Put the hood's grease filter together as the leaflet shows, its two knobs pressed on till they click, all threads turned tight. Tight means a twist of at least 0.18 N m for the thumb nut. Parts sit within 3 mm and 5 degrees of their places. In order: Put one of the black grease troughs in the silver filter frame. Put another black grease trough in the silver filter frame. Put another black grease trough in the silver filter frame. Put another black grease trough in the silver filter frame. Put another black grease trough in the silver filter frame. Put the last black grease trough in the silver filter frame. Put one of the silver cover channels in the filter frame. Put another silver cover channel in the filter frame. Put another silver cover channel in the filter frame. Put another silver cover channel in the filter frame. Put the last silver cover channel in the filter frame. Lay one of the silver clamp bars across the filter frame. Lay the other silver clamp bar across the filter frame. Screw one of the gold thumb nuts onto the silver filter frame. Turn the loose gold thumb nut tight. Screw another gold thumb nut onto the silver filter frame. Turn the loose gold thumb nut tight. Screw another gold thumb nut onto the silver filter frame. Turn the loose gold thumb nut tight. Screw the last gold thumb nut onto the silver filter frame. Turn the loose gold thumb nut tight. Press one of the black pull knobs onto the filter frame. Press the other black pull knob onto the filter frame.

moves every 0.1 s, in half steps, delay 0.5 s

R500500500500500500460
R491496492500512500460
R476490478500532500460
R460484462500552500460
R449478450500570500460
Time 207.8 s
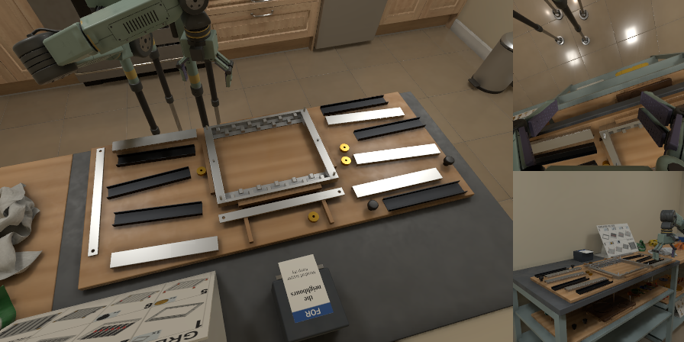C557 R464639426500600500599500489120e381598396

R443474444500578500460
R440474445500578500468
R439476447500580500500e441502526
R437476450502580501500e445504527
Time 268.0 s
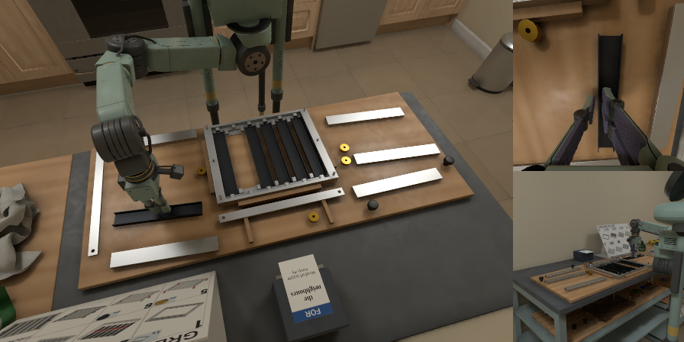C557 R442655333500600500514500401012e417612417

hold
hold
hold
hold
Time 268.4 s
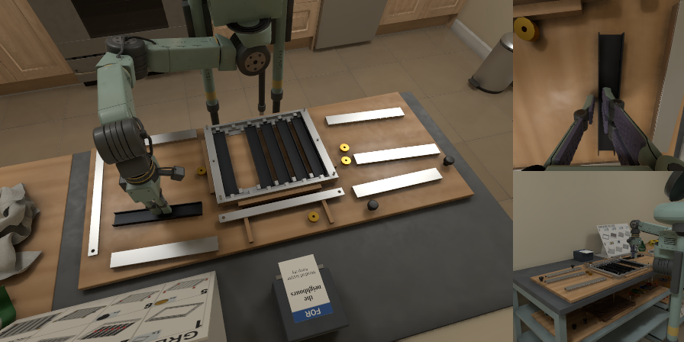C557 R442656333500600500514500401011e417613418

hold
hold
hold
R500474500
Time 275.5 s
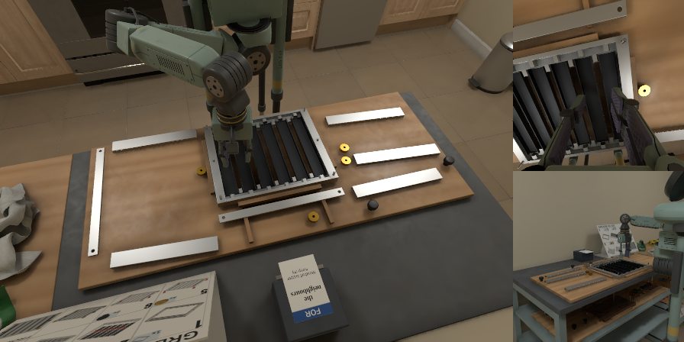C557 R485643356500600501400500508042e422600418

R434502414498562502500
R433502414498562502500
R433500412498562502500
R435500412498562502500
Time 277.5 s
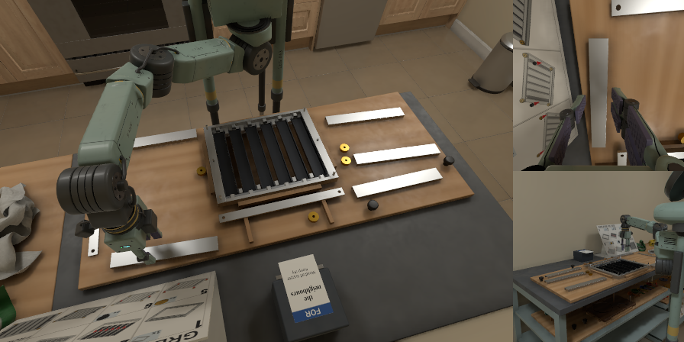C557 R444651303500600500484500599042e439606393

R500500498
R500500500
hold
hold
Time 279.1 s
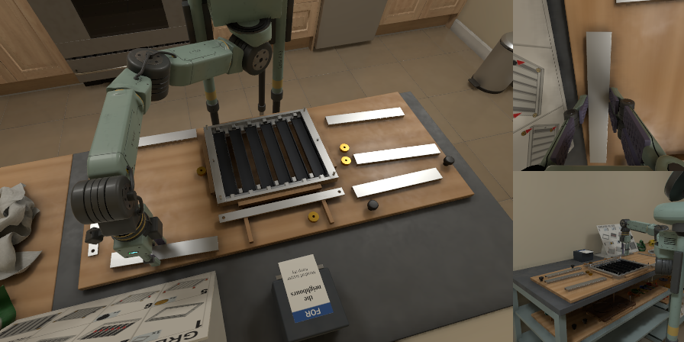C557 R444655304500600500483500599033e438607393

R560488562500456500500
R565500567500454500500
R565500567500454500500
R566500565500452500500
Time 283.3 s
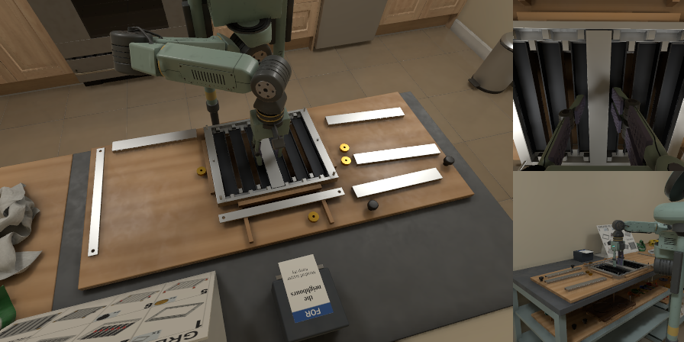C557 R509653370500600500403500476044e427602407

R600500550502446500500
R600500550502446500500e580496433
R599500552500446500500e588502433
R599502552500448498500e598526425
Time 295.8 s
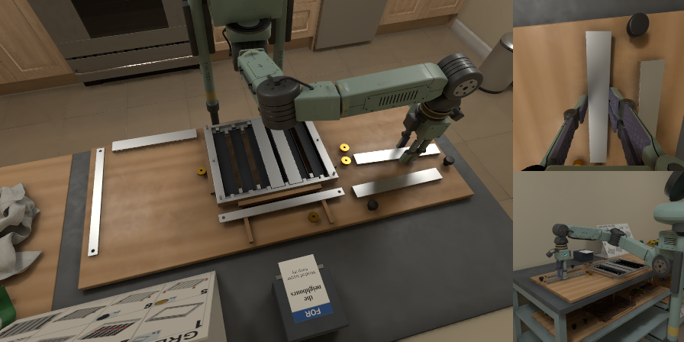C557 R603656374500600500516500401033e514610373

R426486503500544500500
R422498502500546498500
R422500500500546500500
R420500501500548500500
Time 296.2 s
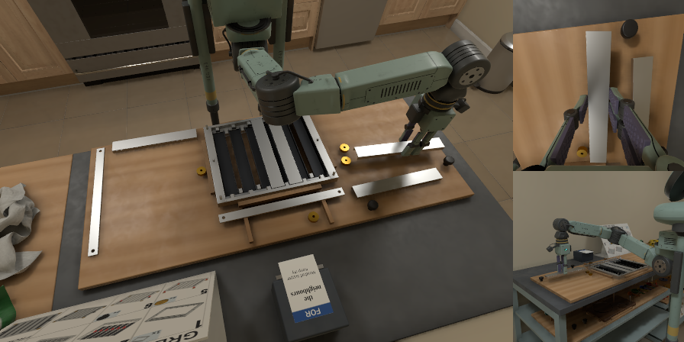C557 R600645374500600500508500400033e510605373

R420500501500548500500
R420500501500548498500
R422500500502546500500
R420500499502548500500
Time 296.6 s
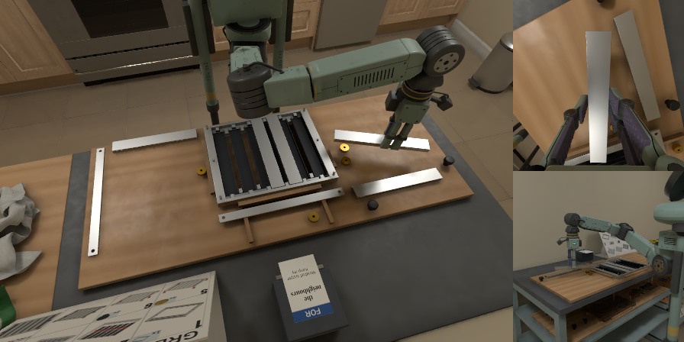C557 R584642375502600498475499403033e493601373

R420500501500548500500
R420500501498548500500
R422500500500546500500e427496535
R420498499500548500500e426500539
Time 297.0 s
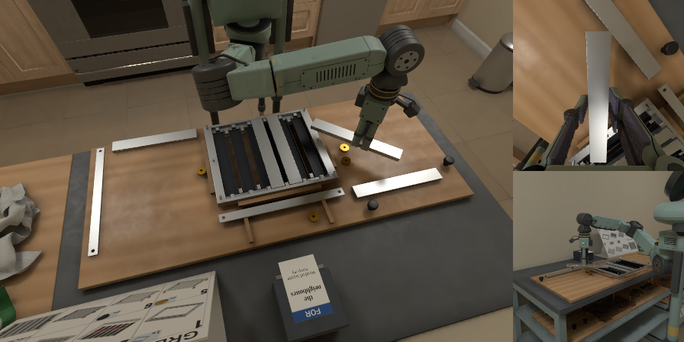C557 R566642375502600497443499418033e474599377

R424502500500546498500e430500542
R436514501500538500500
R451526502500528500500
R473524500500516500500
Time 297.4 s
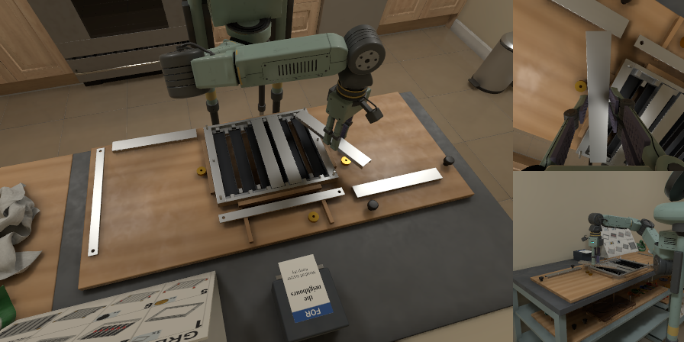C557 R549642375502600495418499443033e457597385

R490514500
R500504500
hold
hold
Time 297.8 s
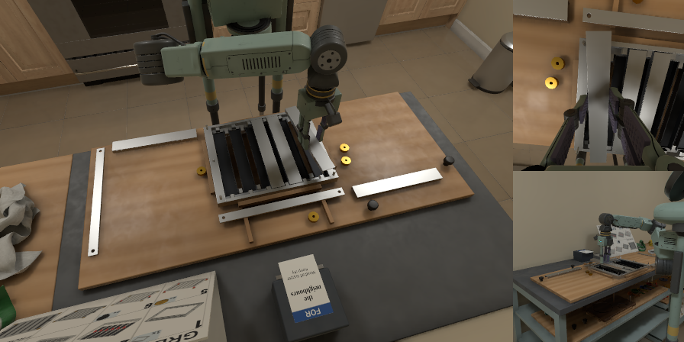C557 R534644375502600495404500471033e444597393

hold
R500514500
R500528502
R499524504
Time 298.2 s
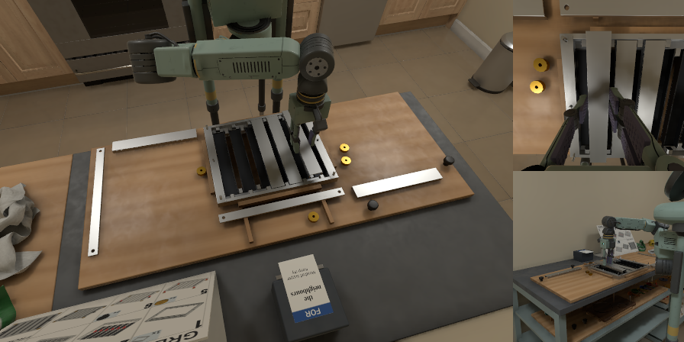C557 R532647375501600495403500476033e443598393

R499512506
R499510504506500501500
R500514500512500503500
R500512500
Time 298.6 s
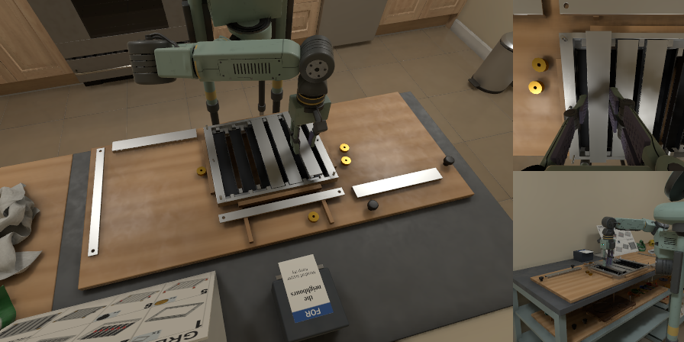C557 R532650375501600495403500476033e443599393

hold
hold
R500500502500500500510
hold
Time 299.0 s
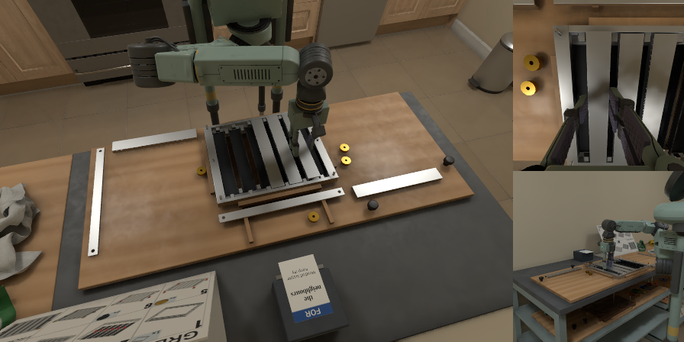C557 R532653376500600499403500476033e443600392

R500492500
R500480500
R509466496500492502500
R527452489500480502500
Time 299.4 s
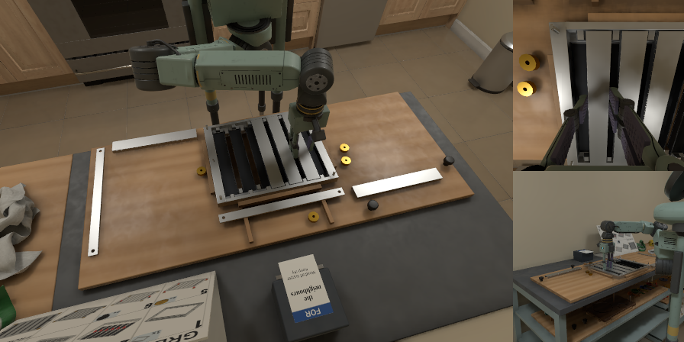C557 R532653376500600500403500476034e443601391

R554458479500464500500
R578480472500448500500
R593496465500436500500
R598502464500432500500
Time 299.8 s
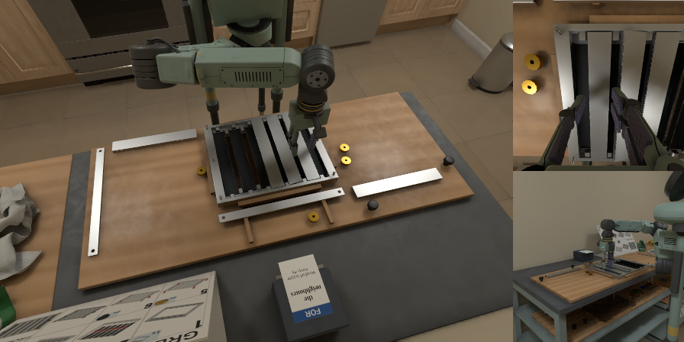C557 R533649376500600500403500474044e444599391

R597502466500434500500
R600502464498432500500
R598502464498434498500
R596502463498434498500
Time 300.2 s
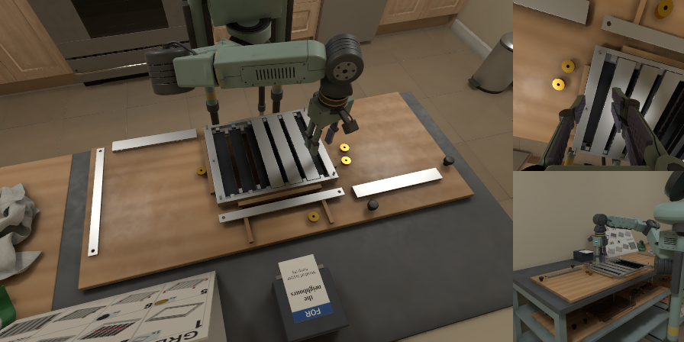C557 R548644370500600500419500442044e460599382

R596502463498434498500
R598502464498434500500
R595500467498436500500
R584502469498440498500
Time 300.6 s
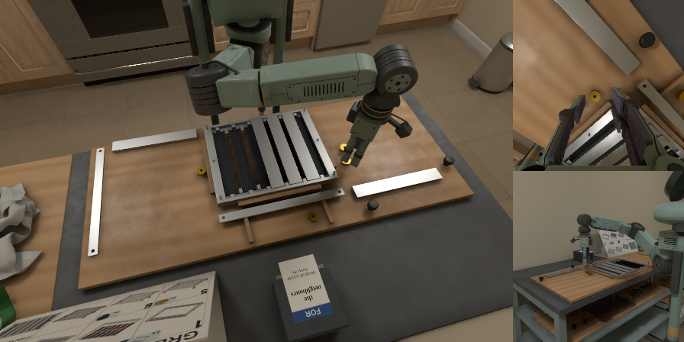C557 R566644363499600501451500413044e477602375

R563502475498456498500
R534502487497478497500
R511500494497492497500
hold
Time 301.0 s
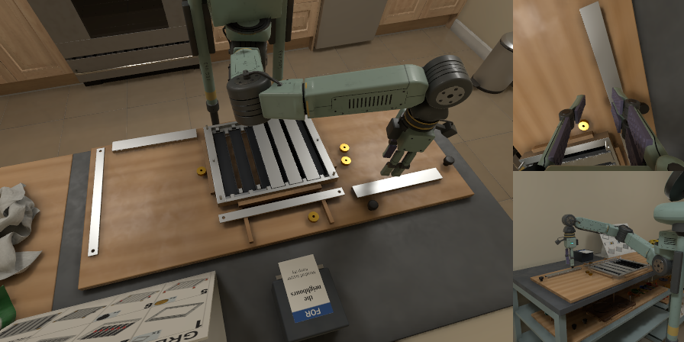C557 R587644356499600501497501400044e499606372

hold
R500500500500500500500
hold
hold
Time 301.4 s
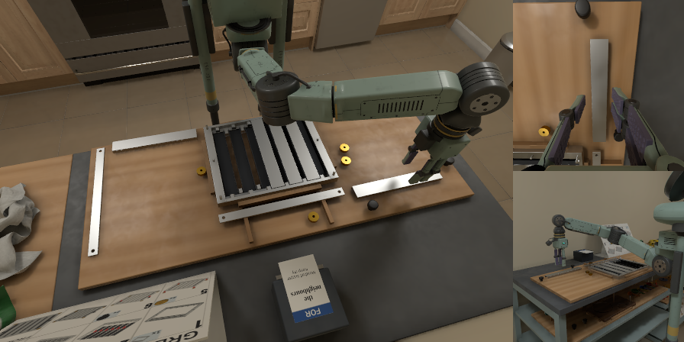C557 R598644352500600500524500403044e514608373

R500526500
R500550500
R500558500
R500546500
R498526500
hold
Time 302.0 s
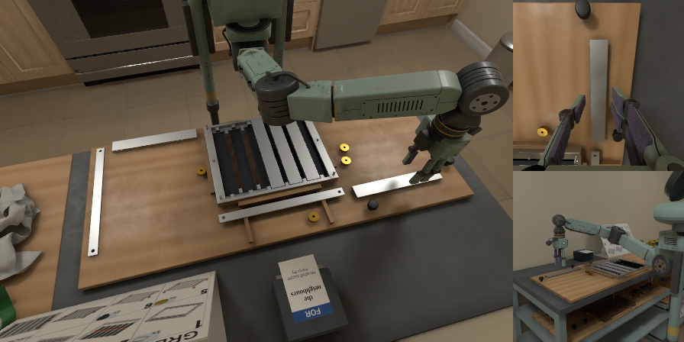C557 R598644352500600500524500403044e513609373

R500500500
R500500500500500500482
hold
R500500500
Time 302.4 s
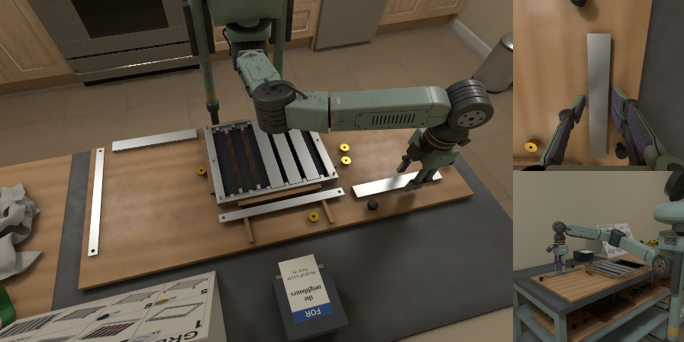C557 R598655352500600500524500403044e512613371

hold
hold
hold
hold
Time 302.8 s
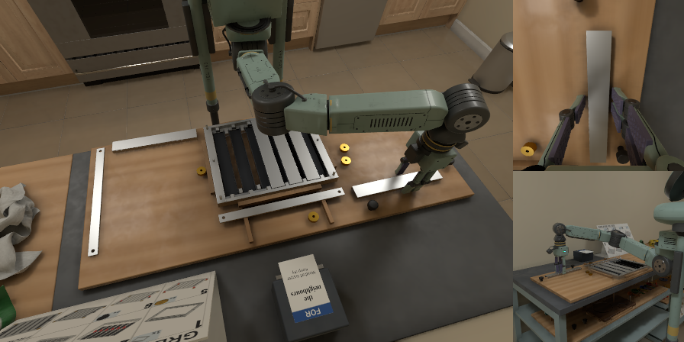C557 R598656352500600500524500403038e512613371

hold
hold
hold
R500470500
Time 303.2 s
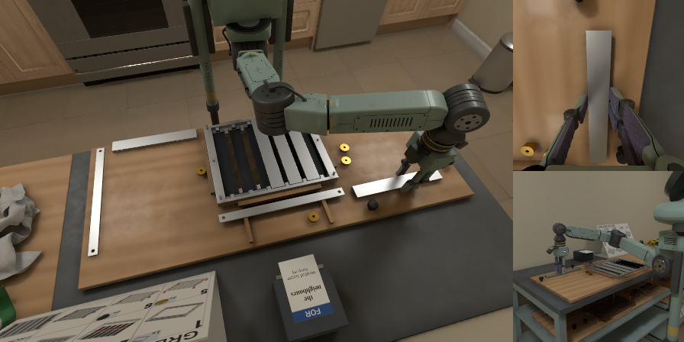C557 R598656352500600500524500403034e512613371

R494442501500504500500
R464434507498516500500
R430446512498530500500
R405470512500542498500
R390488515502550498500e388496497
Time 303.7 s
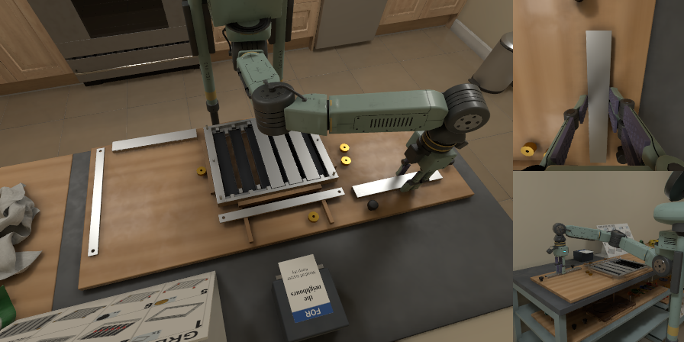C557 R598654352500600500524500403033e512612371

R386500518502552500500
R388500517500550500500
R388500517500550500500
R386500516502552500500
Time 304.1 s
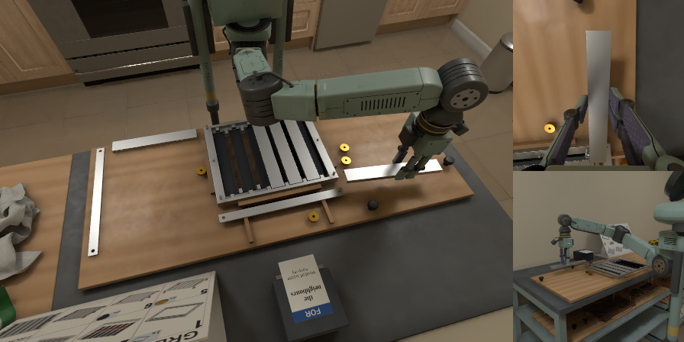C557 R588643353501600499509499400033e505607372

R384500518502552500500
R386500518500552500500
R386500518500552500500
R386500516502552498500
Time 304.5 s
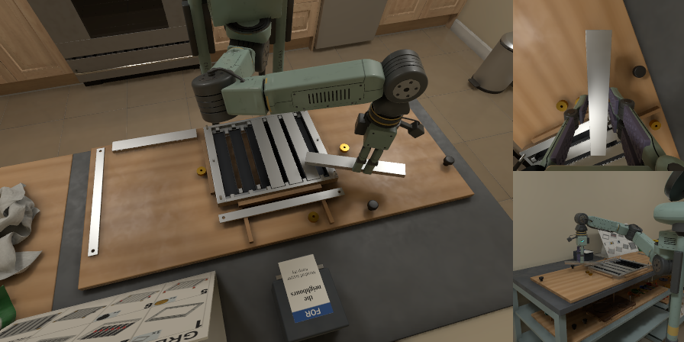C557 R561642357502600497468498405033e474605375

R386500517502550498500
R386500516500550500500e411508573
R384500518500552500500
R388504517500550500500
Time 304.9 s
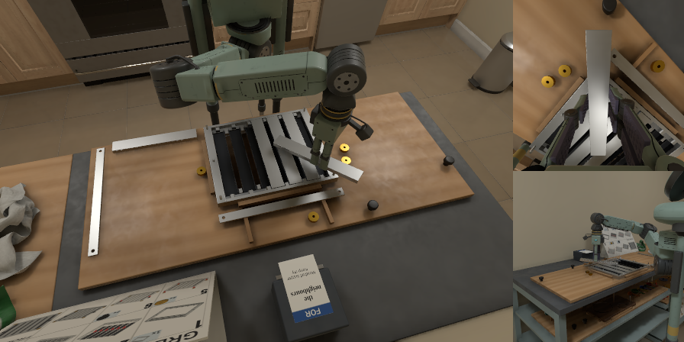C557 R537642361502600496434498425033e451604385

R407516513500542500500
R432526510500532500500
R462524504502518500500
R485514503
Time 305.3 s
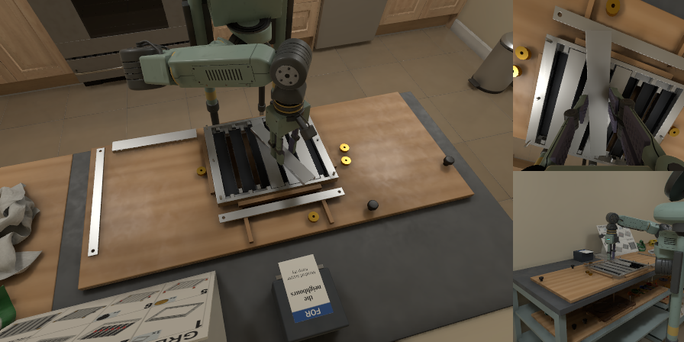C557 R516642364502600495414499449033e436605396

hold
hold
hold
R500516498
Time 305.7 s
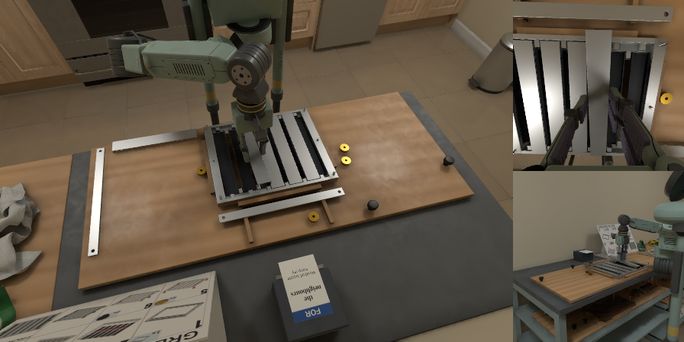C557 R498646367501600494403500475033e422608412

R500528500
R499524504
R499514506500498500500
R499514504504498501500
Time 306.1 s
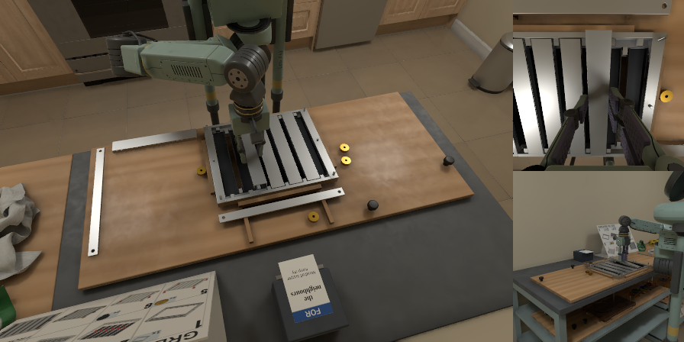C557 R497647367501600495403500476033e421609413

R498518500510500502500
R500500500500500500500
hold
hold
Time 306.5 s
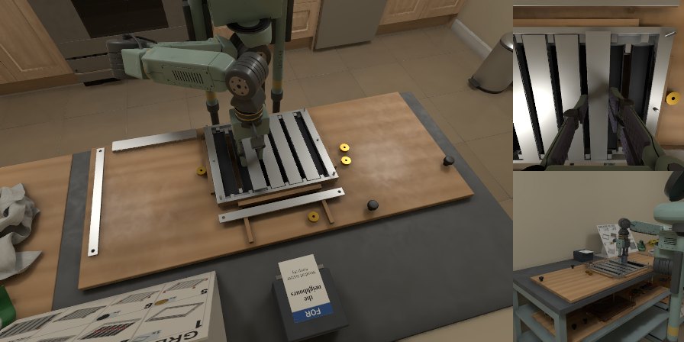C557 R498651368501600496403500476026e420610413

hold
hold
hold
R500500500500500500510
